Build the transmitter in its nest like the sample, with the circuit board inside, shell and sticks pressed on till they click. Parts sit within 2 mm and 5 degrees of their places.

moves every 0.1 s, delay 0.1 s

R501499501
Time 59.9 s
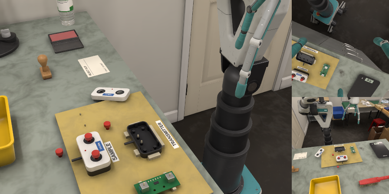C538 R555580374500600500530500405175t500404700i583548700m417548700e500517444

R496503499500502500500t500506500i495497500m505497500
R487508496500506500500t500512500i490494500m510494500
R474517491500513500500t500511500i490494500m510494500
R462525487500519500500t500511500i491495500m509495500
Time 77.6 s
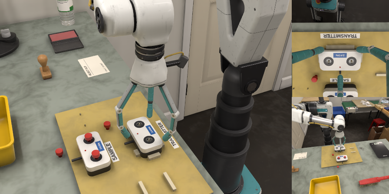C538 R499633393497600499489499401089t500449700i544525700m455526701e466538472

R483499492501499497500m501500499
R488507494e497509500
R494511496e499507497
R500514498
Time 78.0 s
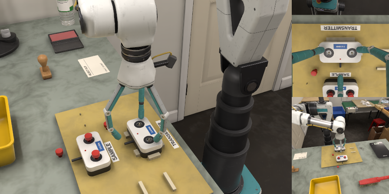C538 R494634391500600500490500401089t500449700i544525699m456525700e466540472

R501514499
R501515499
hold
hold
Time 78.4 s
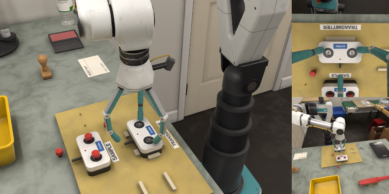C538 R494635391501600500490501401089t500449699i544525698m456525700e466541472

R502503500t500504501i497499502m502499500
R502494500t500509501i492496502m507496500
R502488500t500512500i489494501m510494499
R500484500499502502500t500512500m510494500
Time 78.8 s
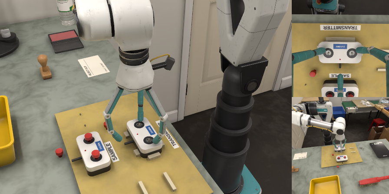C538 R494634391501600500490501401073t500458700i537522700m463522700e466541472

R497480503499505501500t500512500i491495500m510494500
R490481508500511501500t500512500i490494500m510494500
R478485515500521501500t500512500i490494500m511494500
R467492522500530500500t500505500i490494500m509495500e493492529
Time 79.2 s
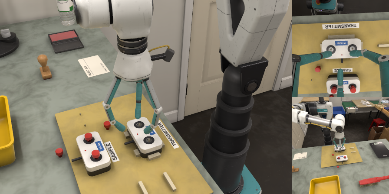C538 R491628393500600500479500402042t500474700i525514700m476514700e465537476

R460499526500536500500t500505500i495497500m504497500e492494533
R459505527500537500500t500502500e492497532
R467511522500532500500t500507498i494497498m507496498
R476514516500523500500t500501500i499499500m501500500
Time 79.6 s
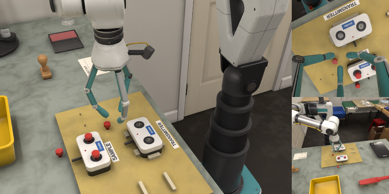C538 R478628402500600500442500419029t500479699i518511699m482510699e463535487

R487511509501513500500
hold
hold
hold
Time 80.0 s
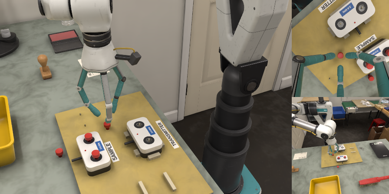C538 R474631404500600500433500426029t500479699i518510700m481511699e462537489

R501506499500500501500
R501512499
R501517499
R501516499
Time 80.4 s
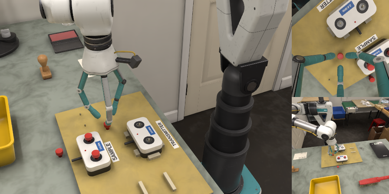C538 R474635404500600500433500426029t500479699i518510700m481511699e461538488

R501513499
R502509499
R502505499
hold
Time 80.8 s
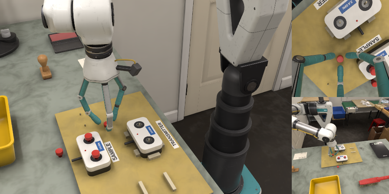C538 R474639404500600500433500426029t500479699i518510700m481511699e461540488

hold
hold
R501501500t500503500i497499500m502499500
R501502500t500505500i495497500m504498500
Rt500505500m504498500
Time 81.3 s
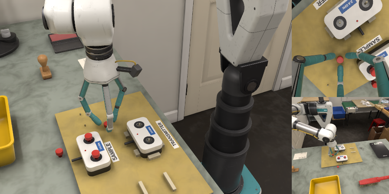C538 R474639404500600500433500426024t500482699i516509700m483510699e461540488

R501501499t500505500i496497500m504497500
Rt500501500i498499500m501499500
Rt500506498i492496497m507496497
Rt500512496i485491494m515492494
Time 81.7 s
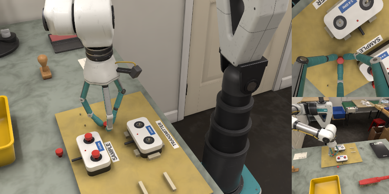C538 R474640404500600500433500426015t500486699i512507699m487507699e461541487

Rt500516494i480489491m519489492
R502493500i480489491m519489492
R502483500i481489492
R509471498e505483502
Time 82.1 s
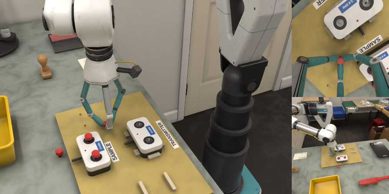C538 R474638404499600500433500426012t500489698i510506699m488507698e461540488

R521462495m519488492
R537464491
R551475488500500500500
R552490488
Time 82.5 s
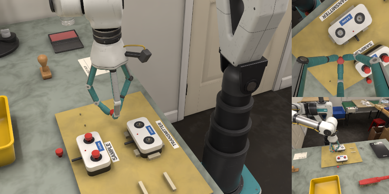C538 R483627402499600500433499426012t500489698i510506699m488507698e464532485

R543503490
R528508494
R514507497
hold
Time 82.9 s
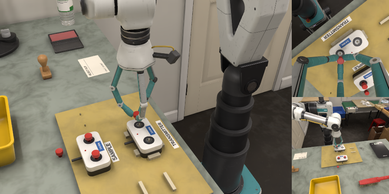C538 R495628399499600500433500426012t500489698i510506699m488507698e466532480

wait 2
Ri480488491
hold
R502502499
R503505499e501500498
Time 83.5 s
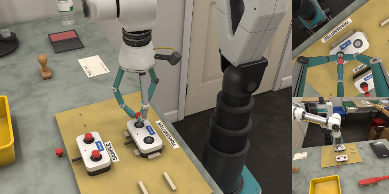C538 R495629399500600500433500426012t500488698i510506699m488507698e466532480

R503508499
R502507499
R501507499
R501507500
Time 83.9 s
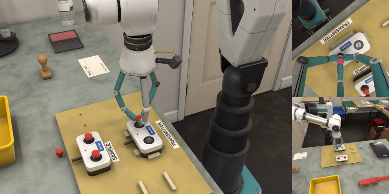C538 R495631399500600500433500426012t500488698i510506699m488507698e466533479

R501508500
R501509500
R501510499
R501511499
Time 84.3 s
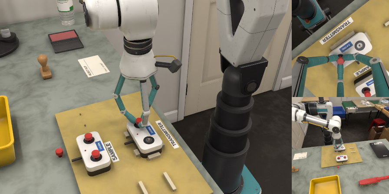C538 R495634399499600500433500426012t500488698i510506698m488507698e466534478

R501511499
hold
hold
R501506499500500500500t500511497i486492495m515492495
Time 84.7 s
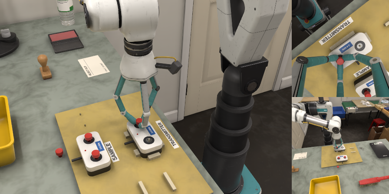C538 R495634399499600500433499426012t500488698i510505698m488506698e465534478

R501503499t500504499i495497499m505497499
R501502499t500499500i501500500m500500501
R502500499t500499500i501501500m499501500
R502499500t500499500i501501500m499501500
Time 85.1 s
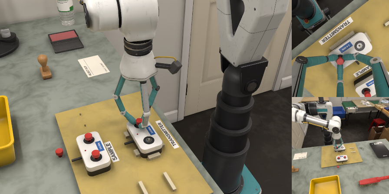C538 R495634399499600500433499426015t500486698i512506698m487507698e466534478

R502496500t500498500i501501500m498501500
R501493500t500496500i503502500m497502500
R501489499t500497500
R501484499t500497500i504502500
